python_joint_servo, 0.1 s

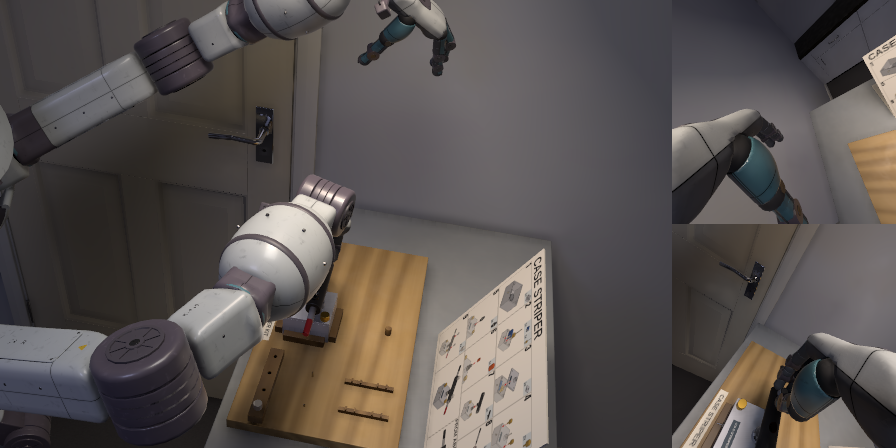R joints 149 34 -107 95 115 -46 -9, 785 22 163, 1 3 -100, 44 90 4, 5, tips 20 45 153, 34 69 155, 9 70 154. L joints 149 12 -67 37 53 -105 9, 939 194 477, -16 34 -93, -99 -4 16, 119, tips 21 14 152, 30 -130 154, 6 -130 154. Torso joints 294. Base. Camera 548 -1090 1157, 17 76 -63, 98 -17 6
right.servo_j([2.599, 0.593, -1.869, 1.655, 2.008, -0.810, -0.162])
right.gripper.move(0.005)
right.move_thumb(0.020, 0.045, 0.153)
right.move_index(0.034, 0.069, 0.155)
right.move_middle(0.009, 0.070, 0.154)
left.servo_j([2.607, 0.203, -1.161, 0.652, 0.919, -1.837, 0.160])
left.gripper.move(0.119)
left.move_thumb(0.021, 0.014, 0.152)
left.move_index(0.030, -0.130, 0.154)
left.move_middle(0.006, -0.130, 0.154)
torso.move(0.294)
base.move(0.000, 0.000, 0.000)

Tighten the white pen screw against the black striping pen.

right.servo_j([2.742, 0.562, -2.038, 1.750, 1.806, -0.687, 0.307])
right.gripper.move(0.000)
right.move_thumb(0.022, 0.053, 0.150)
right.move_index(0.033, 0.064, 0.153)
right.move_middle(0.009, 0.067, 0.152)
left.servo_j([2.606, 0.204, -1.162, 0.653, 0.919, -1.836, 0.160])
left.move_thumb(0.021, 0.013, 0.152)
